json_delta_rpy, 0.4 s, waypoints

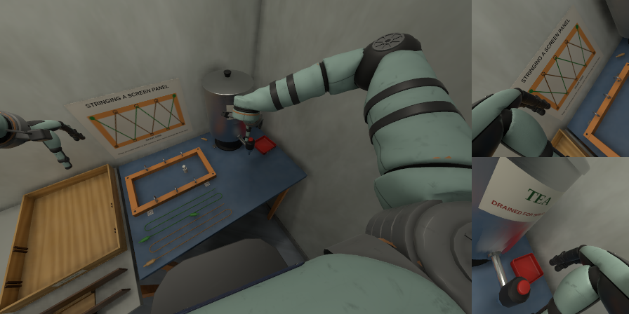R 521 -235 230, 0 0 -100, 65 -76 0, 81, tips 13 -10 103, 20 89 104, 5 90 105. L 469 292 356, 0 0 -100, -100 0 0, 81, tips 13 10 103, 18 -89 104, 3 -90 105. Head -17 49. Camera 93 -22 669, 59 -20 -79, -30 -95 2

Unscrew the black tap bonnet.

{"right": {"position": {"x": 2.4, "y": -0.1, "z": -12.0}, "rotation": {"roll": -0.1, "pitch": -0.4, "yaw": -5.5}, "grip": 0.94, "thumb": {"thumb_x": 0.0, "thumb_y": 4.0, "thumb_z": 1.0}, "index": {"index_x": 0.0, "index_y": -8.0, "index_z": 1.0}, "middle": {"middle_x": 0.0, "middle_y": -5.0, "middle_z": 0.0}}, "left": {"position": {"x": -0.1, "y": -0.1, "z": 1.1}, "rotation": {"roll": 0.1, "pitch": 0.1, "yaw": 0.0}}}
